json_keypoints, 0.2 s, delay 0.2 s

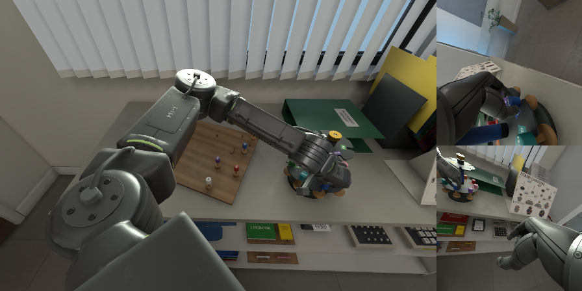R 423 -300 203, -7 26 -96, 97 25 0, 26, tips 13 13 104, 13 66 106, 5 37 62, -8 34 56, -18 33 50. L 534 79 104, 37 20 -91, -51 86 -2, 9, tips 13 -24 104, 13 -54 106, 6 -38 56, -9 -35 50, -18 -34 46. Base. Head 49 45. Camera 106 61 554, 46 54 -70, 76 -65 0
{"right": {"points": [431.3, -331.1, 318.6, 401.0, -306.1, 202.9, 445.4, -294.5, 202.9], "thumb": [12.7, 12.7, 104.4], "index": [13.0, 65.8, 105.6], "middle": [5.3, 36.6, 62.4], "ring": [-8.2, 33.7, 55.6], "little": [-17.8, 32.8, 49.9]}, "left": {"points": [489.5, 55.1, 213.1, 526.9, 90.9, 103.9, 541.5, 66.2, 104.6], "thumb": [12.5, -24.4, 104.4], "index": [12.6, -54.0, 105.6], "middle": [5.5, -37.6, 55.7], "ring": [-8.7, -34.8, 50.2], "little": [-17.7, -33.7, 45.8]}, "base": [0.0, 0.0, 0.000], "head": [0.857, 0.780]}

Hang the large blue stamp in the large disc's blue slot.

{"right": {"points": [431.3, -330.8, 318.7, 401.2, -305.9, 202.9, 445.2, -294.4, 202.9], "middle": [5.3, 36.6, 61.9], "ring": [-8.2, 33.6, 55.5], "little": [-17.5, 32.9, 49.7]}, "left": {"points": [489.7, 55.0, 214.5, 526.6, 91.7, 105.2, 542.2, 65.4, 105.9], "thumb": [12.4, -22.8, 104.4], "index": [12.2, -55.7, 105.6], "middle": [5.5, -37.5, 55.6], "ring": [-8.9, -35.0, 49.8], "little": [-17.2, -33.7, 45.9]}, "base": [-0.1, 0.0, 0.000], "head": [0.855, 0.780]}
